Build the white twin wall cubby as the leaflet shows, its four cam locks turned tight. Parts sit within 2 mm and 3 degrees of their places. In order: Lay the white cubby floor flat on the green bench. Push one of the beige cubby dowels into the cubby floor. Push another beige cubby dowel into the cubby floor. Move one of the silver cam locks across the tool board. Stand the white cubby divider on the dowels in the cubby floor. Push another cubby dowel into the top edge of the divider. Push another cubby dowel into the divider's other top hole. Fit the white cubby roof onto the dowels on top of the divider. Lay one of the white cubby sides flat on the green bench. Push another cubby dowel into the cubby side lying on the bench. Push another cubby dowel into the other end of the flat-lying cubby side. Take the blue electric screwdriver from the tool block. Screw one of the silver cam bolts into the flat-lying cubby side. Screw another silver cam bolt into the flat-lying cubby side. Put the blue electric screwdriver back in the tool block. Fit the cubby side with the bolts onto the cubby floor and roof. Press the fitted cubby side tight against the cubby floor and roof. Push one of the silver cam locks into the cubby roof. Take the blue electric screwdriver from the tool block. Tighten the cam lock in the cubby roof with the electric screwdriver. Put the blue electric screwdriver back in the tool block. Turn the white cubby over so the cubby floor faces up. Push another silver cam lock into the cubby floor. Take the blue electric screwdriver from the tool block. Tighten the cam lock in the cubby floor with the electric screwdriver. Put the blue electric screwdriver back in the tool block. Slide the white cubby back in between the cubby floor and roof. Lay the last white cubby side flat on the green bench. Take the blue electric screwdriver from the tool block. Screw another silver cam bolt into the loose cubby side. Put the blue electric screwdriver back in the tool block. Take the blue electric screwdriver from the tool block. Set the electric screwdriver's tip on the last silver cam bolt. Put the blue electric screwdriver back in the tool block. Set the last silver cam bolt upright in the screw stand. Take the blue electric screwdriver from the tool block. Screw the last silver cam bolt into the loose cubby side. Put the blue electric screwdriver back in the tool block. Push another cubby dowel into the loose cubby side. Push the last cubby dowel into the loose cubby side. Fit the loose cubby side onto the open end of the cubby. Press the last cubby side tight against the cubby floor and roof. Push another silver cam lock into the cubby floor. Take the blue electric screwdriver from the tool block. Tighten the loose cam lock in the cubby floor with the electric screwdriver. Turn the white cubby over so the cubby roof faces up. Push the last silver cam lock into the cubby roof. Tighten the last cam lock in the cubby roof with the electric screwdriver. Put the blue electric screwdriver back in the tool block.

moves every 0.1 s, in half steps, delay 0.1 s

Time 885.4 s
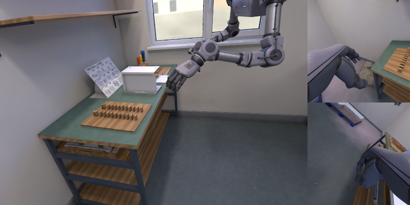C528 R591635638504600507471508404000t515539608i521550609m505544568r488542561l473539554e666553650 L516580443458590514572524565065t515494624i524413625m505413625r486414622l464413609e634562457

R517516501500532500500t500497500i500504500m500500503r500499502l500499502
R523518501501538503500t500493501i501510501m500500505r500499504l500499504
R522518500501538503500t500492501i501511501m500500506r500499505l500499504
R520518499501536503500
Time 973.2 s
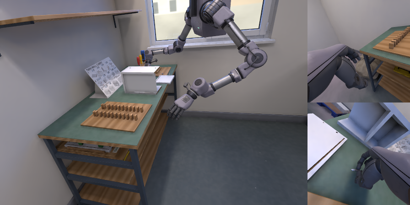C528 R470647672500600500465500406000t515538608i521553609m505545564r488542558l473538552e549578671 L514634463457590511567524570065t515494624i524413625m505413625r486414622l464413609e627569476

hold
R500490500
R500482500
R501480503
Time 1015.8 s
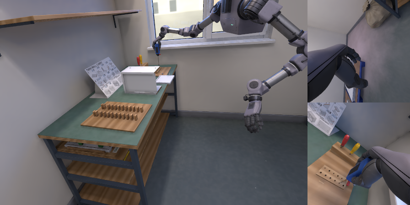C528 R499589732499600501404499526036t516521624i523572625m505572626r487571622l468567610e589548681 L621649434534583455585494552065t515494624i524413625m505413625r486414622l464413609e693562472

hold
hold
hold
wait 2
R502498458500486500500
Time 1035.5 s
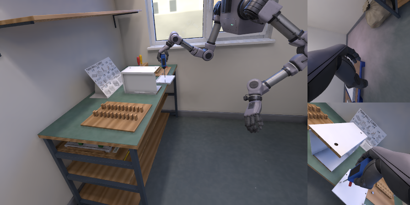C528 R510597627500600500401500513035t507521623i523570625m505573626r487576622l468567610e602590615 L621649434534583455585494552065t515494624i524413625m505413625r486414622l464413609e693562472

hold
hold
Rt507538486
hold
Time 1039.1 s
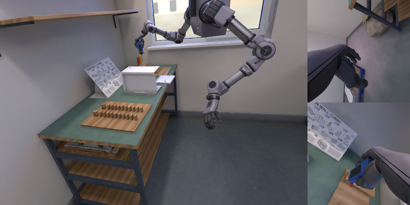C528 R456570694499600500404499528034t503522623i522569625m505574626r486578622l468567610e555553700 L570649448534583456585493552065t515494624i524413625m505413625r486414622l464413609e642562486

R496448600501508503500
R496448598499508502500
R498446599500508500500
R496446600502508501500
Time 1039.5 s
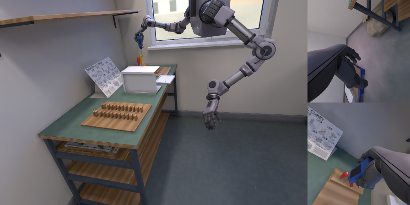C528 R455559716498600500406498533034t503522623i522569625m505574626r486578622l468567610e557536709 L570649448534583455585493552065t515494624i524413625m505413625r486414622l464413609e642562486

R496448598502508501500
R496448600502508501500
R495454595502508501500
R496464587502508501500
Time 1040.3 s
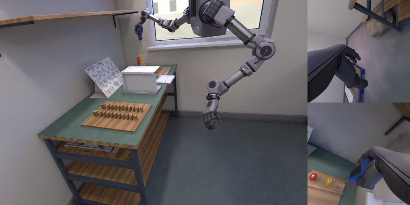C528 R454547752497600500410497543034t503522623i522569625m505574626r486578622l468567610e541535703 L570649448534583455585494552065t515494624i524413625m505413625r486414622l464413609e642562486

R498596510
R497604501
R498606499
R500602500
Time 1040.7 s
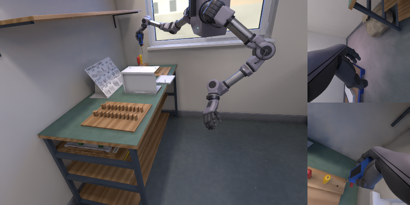C528 R453568753497600500410497543034t503522623i522569625m505574626r486578622l468567610e545542702 L570649448534583455585494552065t515494624i524413625m505413625r486414622l464413609e642562486

R500576500
R500556500
R499530502
R499516502
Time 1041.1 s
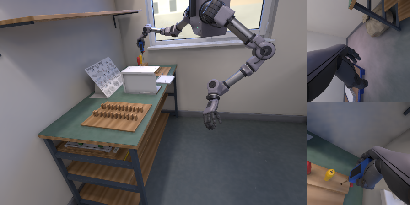C528 R454584753497600500410497543034t503522623i522569625m505574626r486578622l468567610e546547700 L570649448534583455585494552065t515494624i524413625m505413625r486414622l464413609e642562486

hold
R500498500
hold
Rt511537487i498480493
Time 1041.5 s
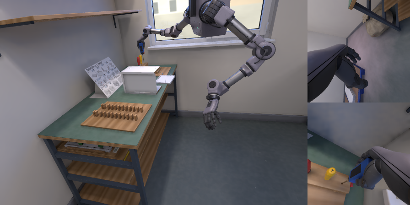C528 R454586753497600500410497543034t503522623i522569625m505574626r486578622l468567610e546547700 L570649448534583455585494552065t515494624i524413625m505413625r486414622l464413609e642562486

hold
hold
hold
hold
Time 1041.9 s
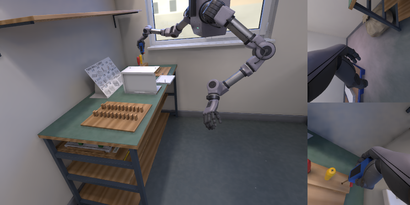C528 R454586753497600501410497543035t504522623i522569625m505574626r487577622l468567610e546547700 L570649448534583455585494552065t515494624i524413625m505413625r486414622l464413609e642562486

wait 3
R499508502
R501518503t508538487r501494499
R501524503
R501522503
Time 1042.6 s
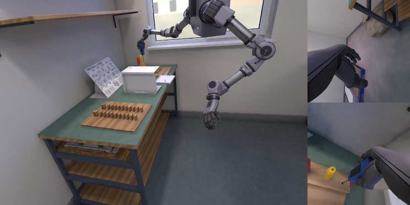C528 R454589754497600501410497543035t503522623i522569625m505574626r487577622l468567610e545548699 L570649448534583455585494552065t515494624i524413625m505413625r486414622l464413609e642562486

R499516502
R497512501
R499510502
R500508500
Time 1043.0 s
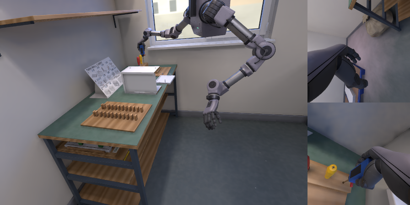C528 R454593754497600500410497543035t503522623i522569625m505574626r487577622l468567610e545549698 L570649448534583455585494552065t515494624i524413625m505413625r486414622l464413609e642562486

hold
hold
R499498502
R499498502
hold
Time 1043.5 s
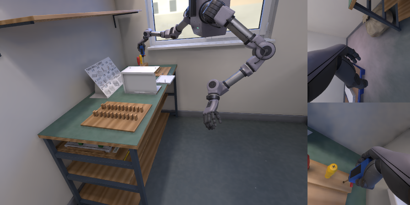C528 R454593754497600501410497543035t503522623i522569625m505574626r487577622l468567610e545550698 L570649448534583455585494552065t515494624i524413625m505413625r486414622l464413609e642562486

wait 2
R500514500
R500532500
R500542500
R497542501
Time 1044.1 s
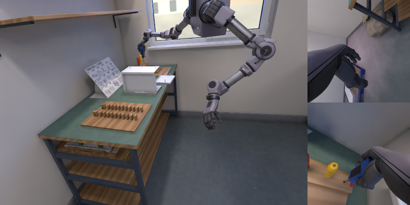C528 R454598754497600500410497543035t503521623i522569625m505574626r487577622l468567610e543551696 L570649448534583455585494552065t515494624i524413625m505413625r486414622l464413609e642562486

R499540502
R500538500
R500522500
R500506500
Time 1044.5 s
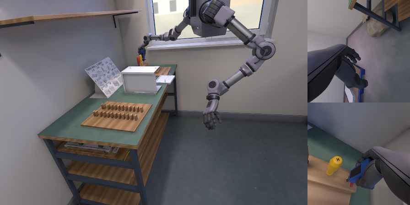C528 R454607754497600500410497543035t503521623i522569625m505574626r487577622l468567610e541553693 L570649448534583455585494552065t515494624i524413625m505413625r486414622l464413609e642562486

R499498502
hold
hold
R500498500t508530492i499485495m500489497r501495499
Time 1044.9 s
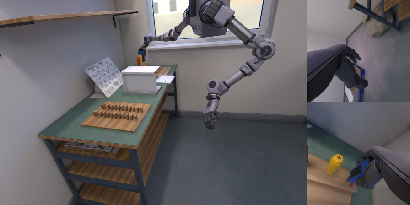C528 R454607754497600501410497543035t503521623i522569625m505574626r487577622l468567610e541553693 L570649448534583455585494552065t515494624i524413625m505413625r486414622l464413609e642562486

Rt503510499i500495499m500496499r500498500
Rt500499500i500501500m500501500r500501500
Rl500501500
Ri500501500m500501500r500502500l500502500
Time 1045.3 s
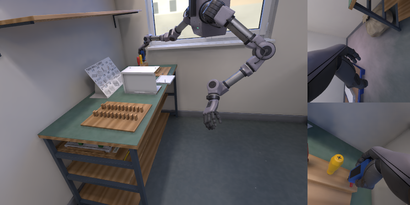C528 R454607754497600501410497543039t503519623i523570625m505575626r486578622l468567610e541553693 L570649448534583455585494552065t515494624i524413625m505413625r486414622l464413609e642562486

Rt500500499i500501500m500501500
Rt500498500i500503500m500503500r500503500l499504500
Rt504494500i501507500m500507500r499506500l498508500
Rt508492501i501510500m500509499r499509500l497513500
Rt509491501i501511500m500510499r499510499l498511500
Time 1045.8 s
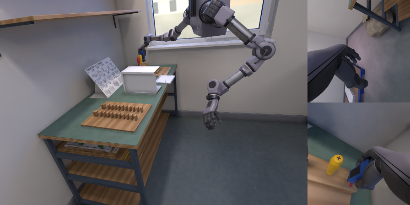C528 R454607754497600501410497543047t505515623i523575625m505580626r486583622l466573610e541553694 L570649448534583455585494552065t515494624i524413625m505413625r486414622l464413609e642562486

Rt507493501i501510500m500508499r499508499l498508500
Rt504496501i501506500m500504500l499504500
Rt503498500m500501500r500501500l499504500
Rm500498500r500498500
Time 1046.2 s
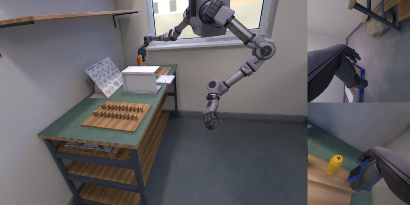C528 R454607754497600501410497543065t513507624i524586625m505589625r485592621l464584610e541553693 L570649448534583455585494552065t515494624i524413625m505413625r486414622l464413609e642562486

Rt501500500r500497500
Rr500497500
Rr500497500l500501499
hold
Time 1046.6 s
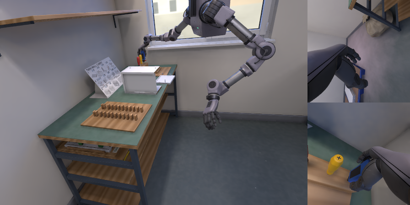C528 R454607754497600501410497543065t515507624i524586625m505587625r485589621l464586610e541553693 L570649448534583455585494552065t515494624i524413625m505413625r486414622l464413609e642562486

Rr500498500l500501500
R500496500
R500472500
R499444502
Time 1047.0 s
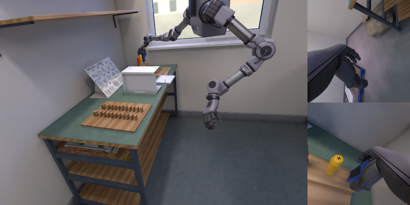C528 R454605754497600501410497543065t515507624i524586625m505587625r486587621l463588610e542553694 L570649448534583455585494552065t515494624i524413625m505413625r486414622l464413609e642562486

R499430502
R500430500
R500438500
R500444500
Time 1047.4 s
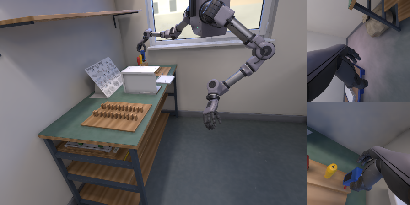C528 R454590754497600501410497543065t515507624i524587625m505587625r486587621l464587610e545549699 L570649448534583455585494552065t515494624i524413625m505413625r486414622l464413609e642562486

R500460500
R500478500
hold
R500496500
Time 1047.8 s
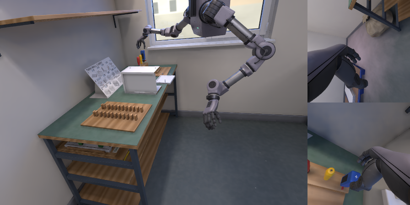C528 R454585754497600501410497543065t515507624i524587625m505587625r486587621l464587610e546547700 L570649448534583455585494552065t515494624i524413625m505413625r486414622l464413609e642562486

hold
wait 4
R500502500
hold
hold
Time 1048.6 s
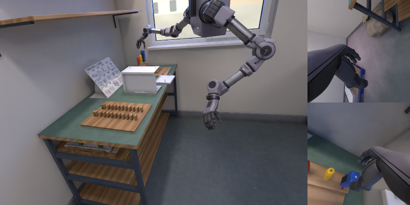C528 R454585754497600501410497543065t515507624i524587625m505587625r486587621l464587610e546547700 L570649448534583455585494552065t515494624i524413625m505413625r486414622l464413609e642562486

hold
Ri500501500m500499500
Rt500496501i500505501m500489498r501493499l500499500
Rt500489501i501512501m500467480r502476491l504481500
Rt500484499i501515500m500461462r503458469l509457485
Rt500485498i501512499m500470459r503461455l509453462
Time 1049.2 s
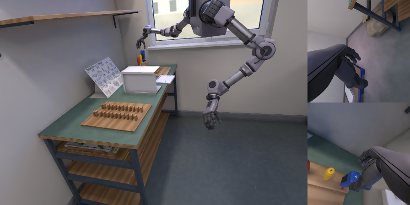C528 R454585754497600501410497543065t514500625i525596626m505563614r487571617l466576611e546547700 L570649448534583455585494552065t515494624i524413625m505413625r486414622l464413609e642562486

Rt501491498m500488472r501478456l505470453
Ri500502499
Rm500499494r500500490l500501487
Rm500500495r500501497l500501496
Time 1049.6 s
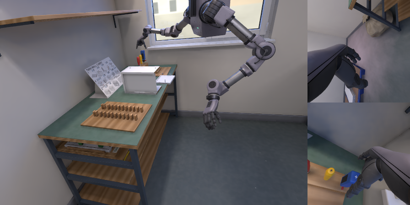C528 R454585754497600501410497543070t515488623i526602626m505543579r489539568l473536563e546547700 L570649448534583455585494552065t515494624i524413625m505413625r486414622l464413609e642562486

R501482498t500503501i500498500l500501497
R503452497501496498500t500507502i500496500r500500499l500501497
R509448493501488498500t500510501i500493499
R515476485503478499500t500511501i500495499
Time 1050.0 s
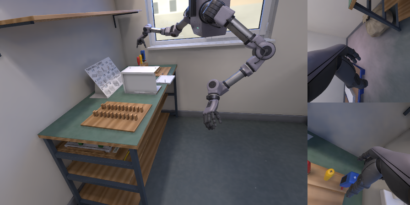C528 R454578753497600501409497541062t515492624i525595627m505543574r489540566l473537560e548543703 L570649448534583455585494552065t515494624i524413625m505413625r486414622l464413609e642562486

R522510479503472497500t500510498i500497498
R526528474502468494500t500510494i500496497
R526534474502466496500t500510489i500493493
R528538475503464497500t500510486i500491489
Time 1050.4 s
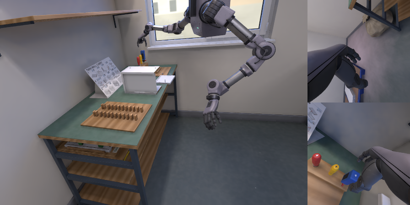C528 R459581749500600503402499521045t516506622i524589625m505543574r489540566l473538560e557540707 L570649448534583455585494552065t515494624i524413625m505413625r486414622l464413609e642562486

R528542475503462497500t500510489i500491486
R526542474503464497500t500510494i500491490
R527544472503464497500t500511498i499490495
R529542473504464495500t500507499i499490499
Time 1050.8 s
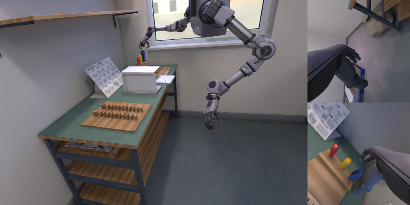C528 R465590743501600507400501494026t516519609i524576610m505543574r489540566l473538560e563536710 L570649448534583455585494552065t515494624i524413625m505413625r486414622l464413609e642562486

R529542473504464495500i500495500
R528542475504464495500i500496500
R529544473504462495500
R529544473502462496500
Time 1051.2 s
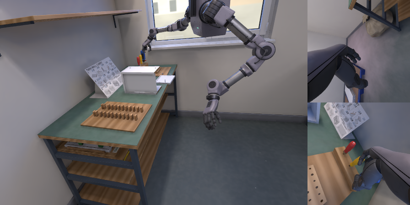C528 R471599738501599511406505467016t516525608i523568610m505543574r489540566l473538560e566536710 L570649448534583455585494552065t515494624i524413625m505413625r486414622l464413609e642562486

R529542473502464496500t500499500i500498499
R529542473504464495500t500505498i499493497m500500498r500500498l500500498
R529544473504464495500t500501500i500500499m500500501r500500499l500500501
R527544472504464495500t500503499i500498499m500500499l500500499
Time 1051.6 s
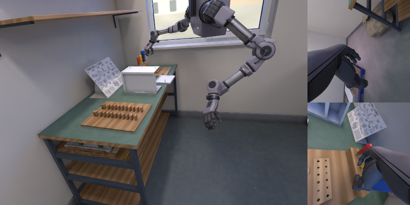C528 R477608732501599514418509443012t516526607i522564608m505543573r489540565l473538559e567539709 L570649448534583455585494552065t515494624i524413625m505413625r486414622l464413609e642562486

R529544473504462495500t499499501i500504502m500500501r500500501l500500501
R529542473504464495500t500499501
R529542473504464495500
R529542473504464495500
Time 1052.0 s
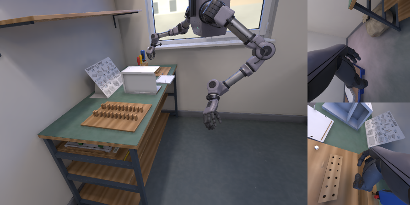C528 R483617727500599517437513424014t515526608i523567610m505543574r489540566l473537559e567545707 L570649448534583455585494552065t515494624i524413625m505413625r486414622l464413609e642562486

R529544473504464495500
R528542475504464495500
R529542473504462495500
R526542474504462495500
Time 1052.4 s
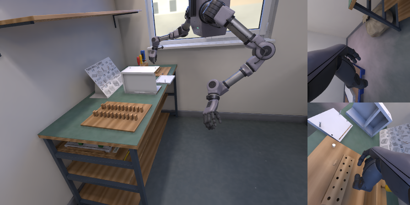C528 R489627721498598520460517410014t516526609i523567610m505543574r489540566l473538559e567552703 L570649448534583455585494552065t515494624i524413625m505413625r486414622l464413609e642562486

R529544473504464495500
R529542473504466495500
R528540475504466495500
R523536477503468497500
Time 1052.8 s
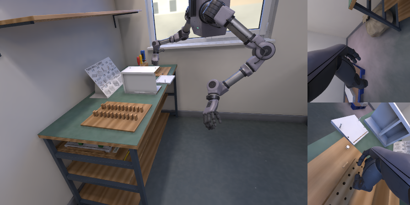C528 R495636715495597522487521403014t516526609i523567610m505543574r489540566l473538559e568559699 L570649448534583455585494552065t515494624i524413625m505413625r486414622l464413609e642562486

R518528482503476499500
R513518490503486499500
R506510496501492498500
hold
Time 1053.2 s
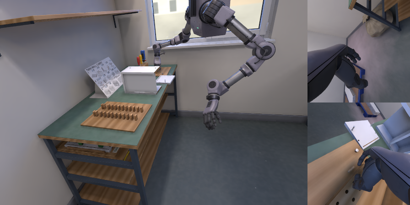C528 R499641712492597523502523403014t516526609i523567610m505543574r489540566l473538559e568562696 L570649448534583455585494552065t515494624i524413625m505413625r486414622l464413609e642562486

hold
hold
hold
hold
R503516497502496501500
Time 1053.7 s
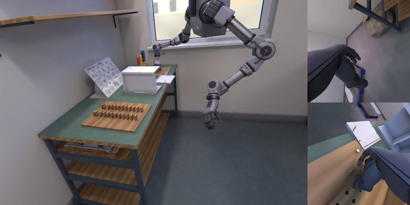C528 R499642712493597523503523403014t516526609i523567610m505543574r489540566l473538559e568562696 L570649448534583455585494552065t515494624i524413625m505413625r486414622l464413609e642562486

R509532495502490501500
R507536494
R503528497
R500522500
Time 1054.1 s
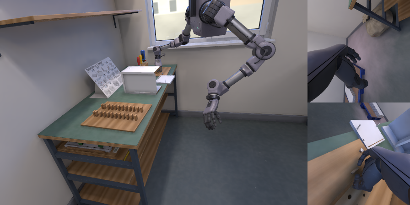C528 R500648711492597523507523403014t516526609i523567610m505543574r489540566l473538559e566566692 L570649448534583455585494552065t515494624i524413625m505413625r486414622l464413609e642562486

R499520502
R498516499500498500500
Rt497498501
R498510499
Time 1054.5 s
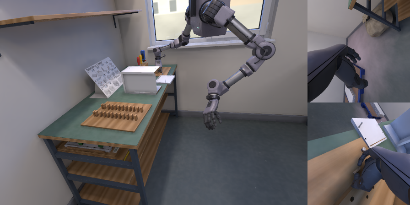C528 R500650711491597524508524403013t518526608i523566609m505543574r489540566l473538559e566567691 L570649448534583455585494552065t515494624i524413625m505413625r486414622l464413609e642562486

Rt495499501
Rt496501501i500500501
Rt497505501i500496501
hold
hold
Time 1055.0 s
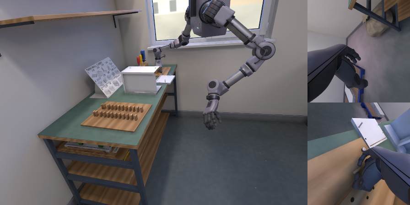C528 R500650711491597523508524403012t517527609i523565609m505543574r489540566l473538559e566567691 L570649448534583455585493552065t515494624i524413625m505413625r486414622l464413609e642562486

Ri500496501
Rt499503499i500496500
hold
Rt499503499i500496500
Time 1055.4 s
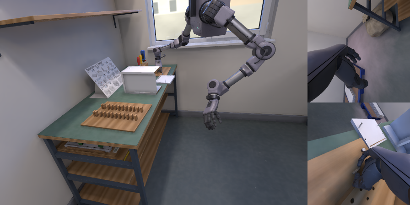C528 R500650711492597522508523403009t517530609i522564609m505543574r489540566l473538559e566567691 L570649448534583455585494552065t515494624i524413625m505413625r486414622l464413609e642562486

Rt499503500
Rt498503500
Rt498504500i499496501
hold
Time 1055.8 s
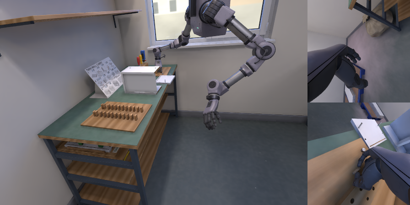C528 R500650711492597522508523403007t517531609i522563609m505543574r489540566l473538559e565567691 L570649448534583455585494552065t515494624i524413625m505413625r486414622l464413609e642562486

Rt499504499i500495500
hold
Rt499503500i500495500
hold
